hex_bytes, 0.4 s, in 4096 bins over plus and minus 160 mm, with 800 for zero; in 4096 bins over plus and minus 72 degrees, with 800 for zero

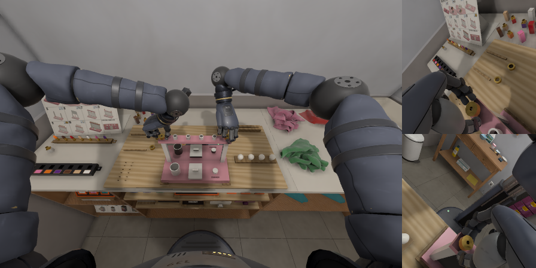R 110 412 363, 0 100 0, 23 0 -97, 27, tips 15 26 124, 24 68 125, 6 68 125, -10 40 66, -21 40 59. L -161 412 363, 0 100 0, 93 0 -36, 28, tips 15 -26 124, 24 -68 126, 6 -68 125, -10 -41 66, -21 -39 60. Base. Head 0 48. Camera 1456, 0 74 67, 100 0 0

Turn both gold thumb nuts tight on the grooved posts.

7FC809803800800800CFB80083A8008007BF8008007C6801800800800800800800800800800800800800CEC7FE7BF80080084180080083C801800800800800800800800800800800800
